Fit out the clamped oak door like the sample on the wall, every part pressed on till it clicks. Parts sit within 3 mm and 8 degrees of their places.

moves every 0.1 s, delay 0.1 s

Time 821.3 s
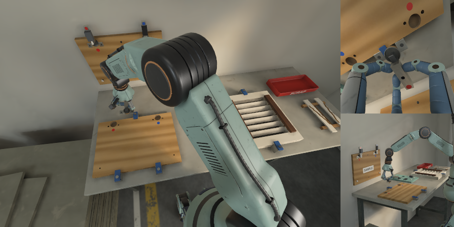C556 R444647357494599508435490576020t500483632i518510632m486506631e505542298

R459520484495499496500
R472521489
R485519494499500500500
R495510498
hold
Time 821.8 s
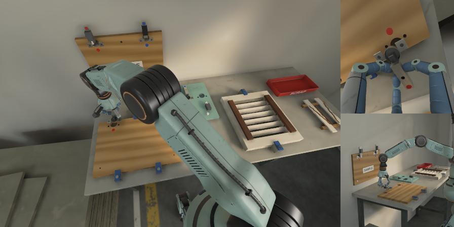C556 R429657351499600501435499576020t500483632i519510632m486506631e492560300

R500500500
hold
R500500500
R496503498500500498500
R492506496499499496500
R491508496
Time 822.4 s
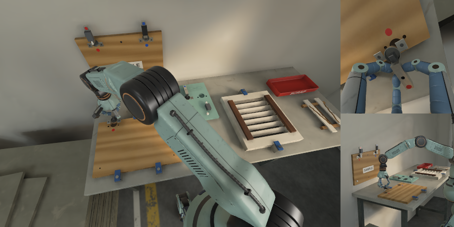C556 R428658351500600502435499576020t500483632i518510632m486506631e490561300

R494507497m506502497
R497506498500500499500
R499505500
R500507500
R500507500
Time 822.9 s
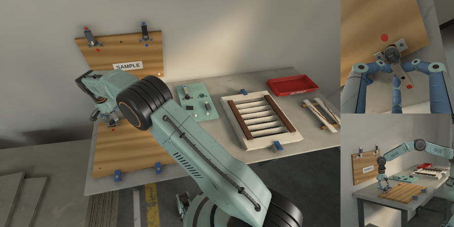C556 R425661349504600501434502575020t500483632i519510632m486507631e487567299

R500507500m505499497
R500507500
R500506500
R500505500
hold
